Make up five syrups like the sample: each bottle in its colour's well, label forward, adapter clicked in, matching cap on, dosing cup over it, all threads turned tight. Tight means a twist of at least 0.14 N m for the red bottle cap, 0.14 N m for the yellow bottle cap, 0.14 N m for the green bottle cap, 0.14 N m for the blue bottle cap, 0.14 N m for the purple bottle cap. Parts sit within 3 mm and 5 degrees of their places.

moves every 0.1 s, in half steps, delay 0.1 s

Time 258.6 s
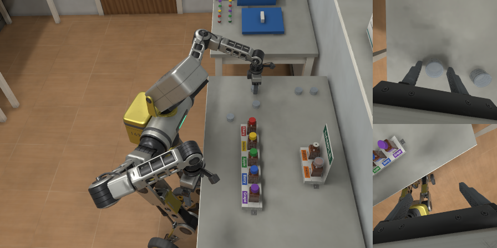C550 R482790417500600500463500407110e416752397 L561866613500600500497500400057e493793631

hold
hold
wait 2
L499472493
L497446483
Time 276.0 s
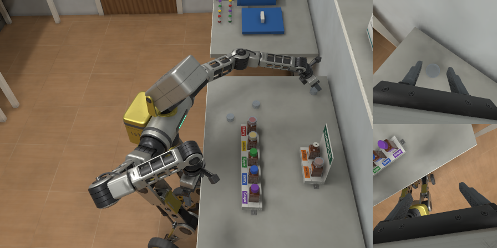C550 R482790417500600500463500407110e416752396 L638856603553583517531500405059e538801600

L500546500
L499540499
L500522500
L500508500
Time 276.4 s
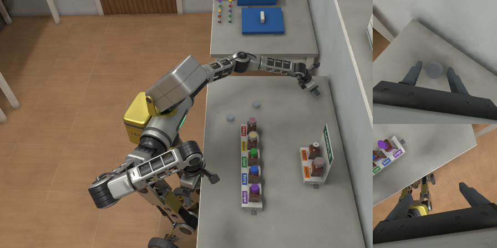C550 R482790417500600500463500407110e416752396 L638865603553583517531500405059e538805599

hold
L500500500500500500477
hold
hold
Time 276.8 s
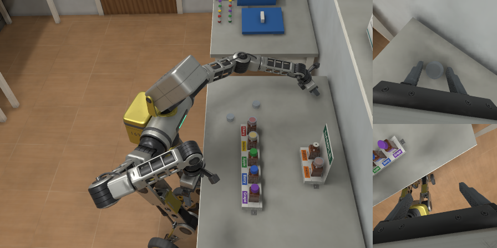C550 R482790417500600500463500407110e416752396 L638865603553583517531500405039e538805599

hold
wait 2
L491476489
L479454473
L456450448
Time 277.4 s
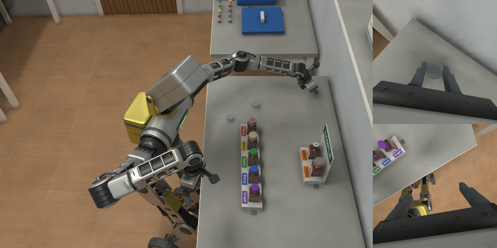C550 R483790417500600500463500407110e416752396 L637862602553583517531500405038e538804600

L436462423
L424470409
L421472403
L421476403
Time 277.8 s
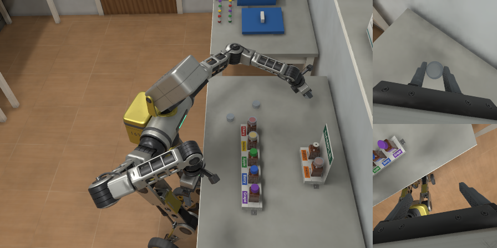C550 R482790417500600500463500407110e416752396 L621853583553583518531500405038e530799610

L420476402
L420476402
L420476402e514488489
L418478400e521488479
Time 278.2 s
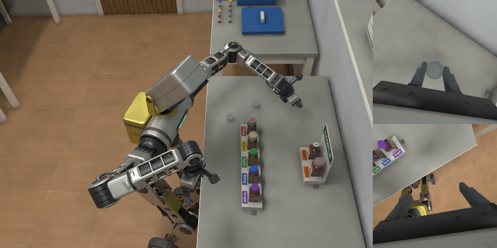C550 R482790417500600500463500407110e416752397 L604847562553583518531500405038e530798610

L418478400e529496467
L418478400
L420478402
L421476400
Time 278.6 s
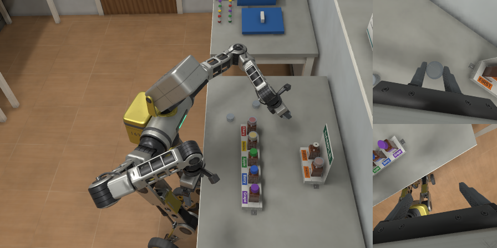C550 R482790417500600500463500407110e416752396 L586842541553583518531500405038e537797601

L421476400
L420476402e549480410
L420476402e541448401
L420476402e533426389
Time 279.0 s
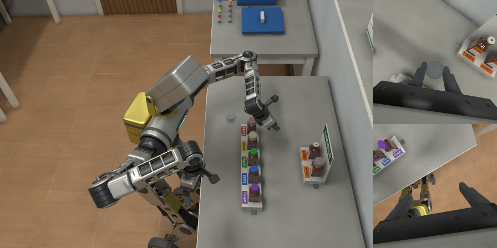C550 R482790418500600500463500407110e416752396 L569837520553583517531500405038e547792582

L418478403e519414381
L420478405e500402377
L424482409e483406377
L438492426e481440403
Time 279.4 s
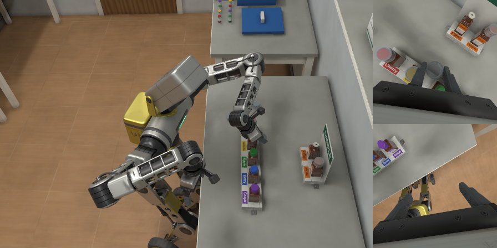C550 R482790417500600500463500407110e416752397 L552832500553583518532500405038e548772556

L457504447e484472431
L479508473e490488462
hold
hold
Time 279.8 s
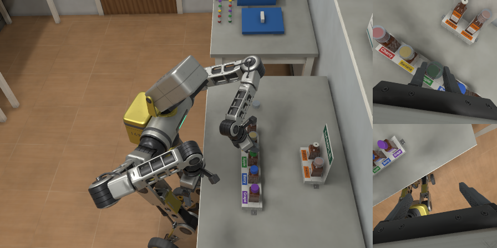C550 R482790417500600500463500407110e416752397 L546833492553583518532500405038e545768546

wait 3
L500500500
hold
hold
L500502500
L500506500
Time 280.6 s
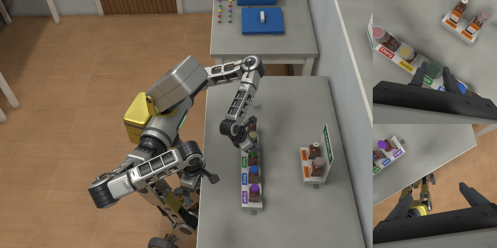C550 R482790417500600500463500407110e416752396 L546833492553583517531500405038e546768546

L500512500
L499512499
L499512499
L500510500
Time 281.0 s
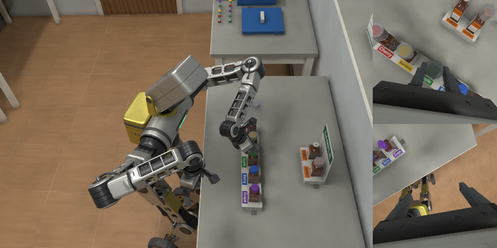C550 R482790417500600500463500407110e416752396 L546835492553583517532500405038e546769546

L500512500
L500512500
L500512500
L500512500
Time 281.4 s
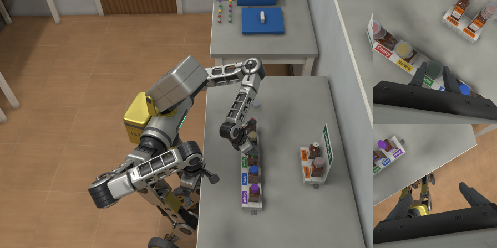C550 R482790417500600500463500407110e416752396 L546838492553583517531500405038e546771545

L500512500
L500510500
L500510500
L500512500
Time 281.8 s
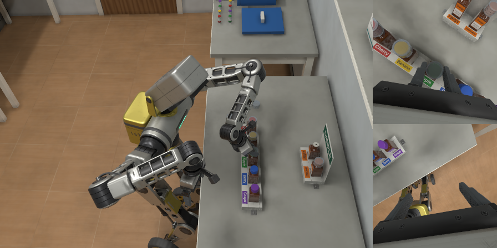C550 R482790417500600500463500407110e416752396 L546840492553583517531500405038e547772545

L500510500
hold
L500502500500500500515
hold
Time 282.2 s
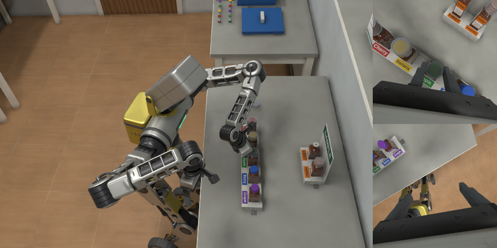C550 R482790417500600500463500407110e416752396 L546842492553583517531500405054e547773544

hold
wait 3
L500472500
L499442504
L503422525499500504500
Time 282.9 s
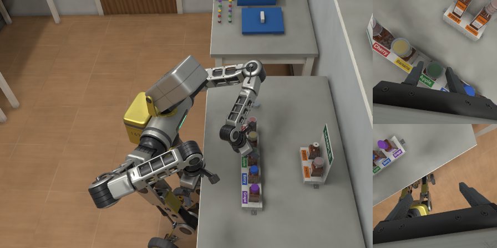C550 R483790417500600500463500407110e416752396 L546838492553583517531500405053e546770546

L509422554497500509500
L514448586496500513500
L515484607496500516506
L518510616495500517500
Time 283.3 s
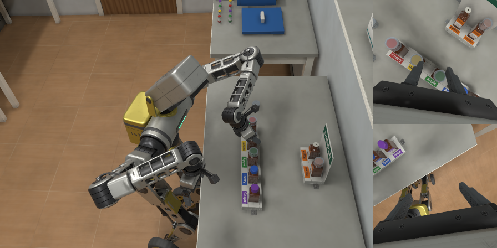C550 R482790417500600500463500407110e416752396 L548825506547587515531500405054e545767569

L518524616495500520500
L517530614493498521500
L517532614493498521500e435552635
L517532614493500521500
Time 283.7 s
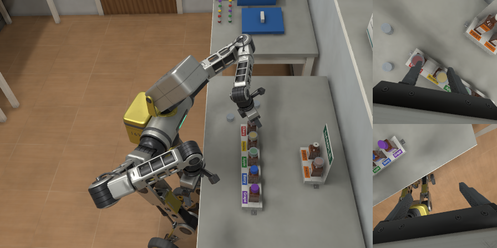C550 R482790417500600500463500407110e416752396 L551829528535593511531499405059e539775594

L517530614493500521500
L517530614495500523500
L517532614495500523500
L515536613495500520500
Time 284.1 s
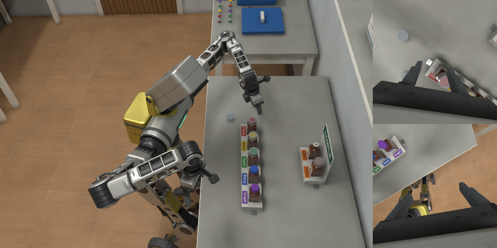C550 R482790417500600500463500407110e416752396 L555836555518598505531499405059e516790621

L515542610496500518500
L515554602496500516500
L514564586496500513500
L508564558499500510500
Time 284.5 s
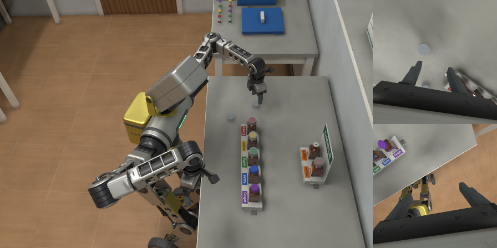C550 R482790417500600500463500407110e416752396 L558845576506600501531499405059e505796627

L505554530500500506500
L502532510500500503500
hold
hold
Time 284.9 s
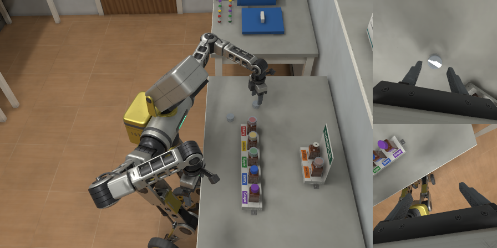C550 R482790417500600500463500407110e416752396 L559856584500600500531500405059e502797628

hold
hold
L500500500
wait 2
L500520500
L501540499
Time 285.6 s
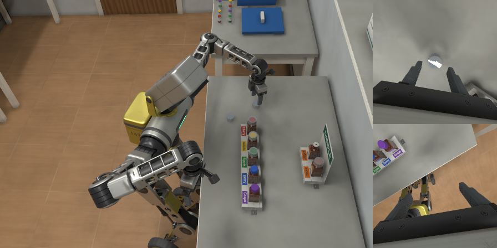C550 R482790417500600500463500407110e416752396 L559857584500600500531500405059e502797628

L501546499
L500538500
L500522500
L500508500
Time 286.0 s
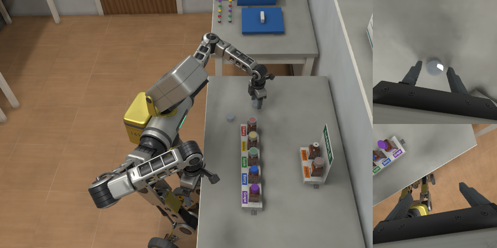C550 R482790417500600500463500407110e416752396 L559865584500600500531500405059e503797628

hold
hold
L500500500500500500476
hold
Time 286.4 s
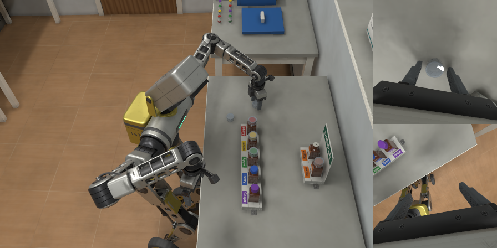C550 R482790417500600500463500407110e416752396 L559866584500600500531500405057e503797627

hold
hold
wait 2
L500470497
L501440490
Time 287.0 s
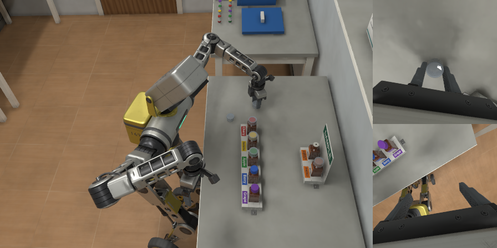C550 R482790417500600500463500407110e416752396 L559866584500600500531500405038e503796627

L504420462
L508416429
L509428402
Re500500500 L507444390e582462454
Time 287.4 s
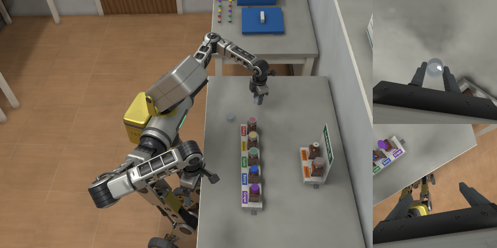C550 R482790417500600500463500407110e416752396 L560848573501600500531500405038e512794624

L509458383
L509464380
L504472375
L500472377e573458414
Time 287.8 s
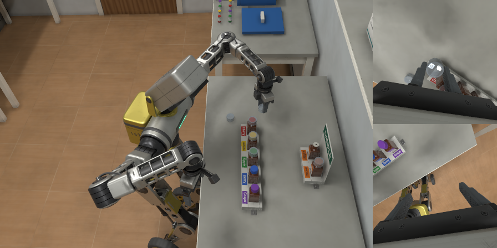C550 R482790417500600500463500407110e416752396 L562839548500600501531500405038e530784609

L493470378e563458410
L487470379e554462405
L482470379e546466402
L478470380e537468396
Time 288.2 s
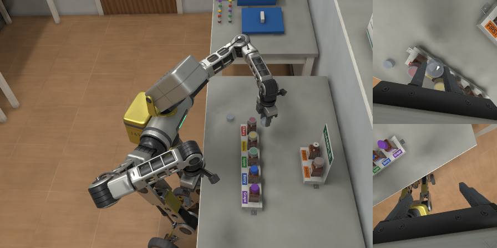C550 R482790417500600500463500407110e416752397 L561834525500600500531500405038e540778594

L470470382e529470394
L465470382e520474394
L461472383e512476391
L459480384e503482388
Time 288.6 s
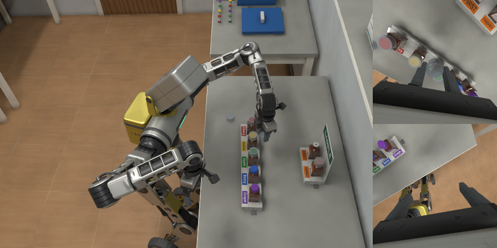C550 R482790417500600500463500407110e416752396 L553827496500600500531500405038e547770564

L459500387e497494391
L462520396e493504398
L474540430
L488548466
